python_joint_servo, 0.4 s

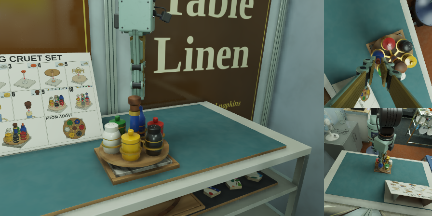R joints -13 37 93 0 50 -47, 825 178 197, 0 0 -100, -87 50 0, 16. Torso joints 161. Camera 174 451 381, 83 -45 -32, -47 -88 3
arm.servo_j([-0.221, 0.641, 1.626, -0.002, 0.874, -0.824])
arm.gripper.move(0.016)
torso.move(0.161)

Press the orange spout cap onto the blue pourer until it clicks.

arm.servo_j([-0.221, 0.645, 1.628, -0.002, 0.869, -0.824])
arm.gripper.move(0.027)
